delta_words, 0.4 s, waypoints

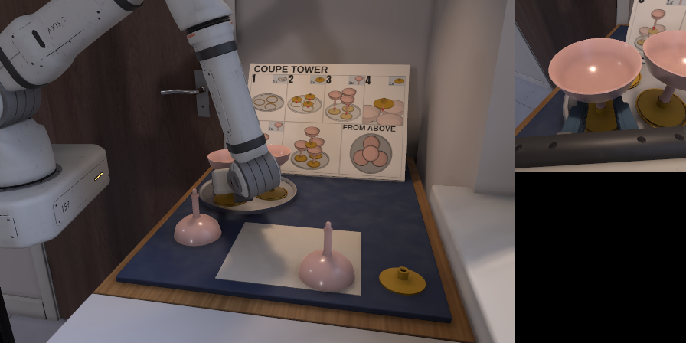R -63 361 887, -25 43 87, 96 0 28, 33. Camera 422, -1 35 94, 100 2 0

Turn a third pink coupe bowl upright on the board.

R right 20 up 29 near 68 tipnear 18 ccw 17 tipright 9 open 7
